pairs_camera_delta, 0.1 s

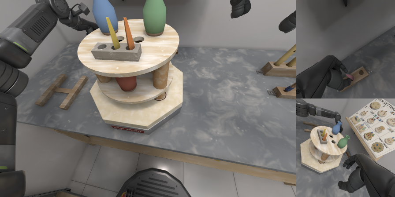R 156 -116 139, 6 56 83, -50 -70 51, 46, tips 15 17 125, 24 77 125, 7 78 125, -10 40 66, -22 39 60. L -259 -296 579, 18 58 80, -21 81 -54, 9, tips 15 -30 125, 15 -64 126, 6 -44 74, -10 -40 66, -21 -39 59. Base. Camera 363, -6 -56 -83

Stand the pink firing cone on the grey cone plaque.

R: position x=+0 y=+0 z=+0 grip=+1 thumb thumb_x=+0 thumb_y=+0 thumb_z=+0 index index_x=+0 index_y=+0 index_z=+0 middle middle_x=+0 middle_y=+0 middle_z=+0 ring ring_x=+0 ring_y=+0 ring_z=+0 little little_x=+0 little_y=+0 little_z=-1 | L: position x=+2 y=+13 z=+18 rotation rx=+0.0 ry=+0.2 rz=+0.2 grip=-3 thumb thumb_x=+0 thumb_y=-1 thumb_z=+0 index index_x=+0 index_y=+1 index_z=+0 middle middle_x=+0 middle_y=+1 middle_z=+0 ring ring_x=+1 ring_y=+0 ring_z=+0 little little_x=+0 little_y=+0 little_z=+1 | base forward=+0 left=+0 turn_left=+0.0
